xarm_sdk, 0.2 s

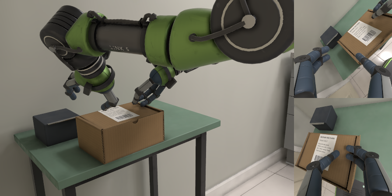R 458 -48 123, 62 30 -73, 17 -95 -25, 15, tips 0 -17 145, 12 16 146, -12 14 145. L 432 158 181, 69 -34 -64, -70 -54 -47, 65, tips 0 41 145, 12 -42 147, -12 -40 146. Base. Camera -166 586 387, 66 -70 -28, -74 -67 -4
right.set_servo_cartesian([457.9, -47.7, 122.9, -160.8, -39.5, -2.7])
right.set_gripper_position(100)
right.move_thumb(0.0, -17.2, 145.4)
right.move_index(11.5, 15.7, 146.4)
right.move_middle(-11.5, 13.6, 145.4)
left.set_servo_cartesian([431.5, 157.5, 180.8, -143.9, -37.4, -76.3])
left.set_gripper_position(436)
left.move_thumb(0.0, 40.8, 145.3)
left.move_index(11.5, -41.7, 146.9)
left.move_middle(-11.5, -40.3, 146.5)
base.move(0.0, 0.0, 0.0)

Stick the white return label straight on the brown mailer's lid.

right.set_servo_cartesian([458.4, -49.0, 118.6, -161.1, -39.3, -2.5])
right.set_gripper_position(171)
right.move_index(11.5, 15.3, 146.7)
right.move_middle(-11.5, 34.5, 150.4)
left.set_servo_cartesian([440.4, 162.7, 170.7, -137.5, -32.5, -89.4])
left.set_gripper_position(292)
left.move_thumb(0.0, 28.8, 145.3)
left.move_index(11.5, -29.7, 146.9)
left.move_middle(-11.5, -28.3, 146.5)
base.move(-0.1, 0.0, 0.0)
